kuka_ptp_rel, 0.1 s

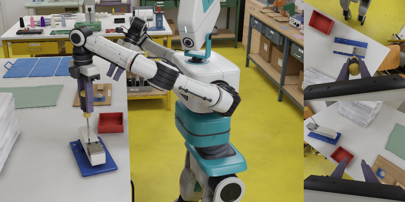R joints 108 65 -61 132 -80 98 53, 389 -216 201, 52 16 -84, 29 -96 0, 55. L joints 121 17 -96 51 -68 110 -118, 547 164 227, 1 -1 -100, -43 90 -1, 29. Torso joints 396. Base. Camera 646 1449 791, -23 -89 -39, -97 26 -1

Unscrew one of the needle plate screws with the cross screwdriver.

L: PTP_REL {A1 -0.57, A2 0.15, A3 1.13, A4 0.12, A5 -0.89, A6 0.31, A7 -10.61}
L: GRIP(10.0)
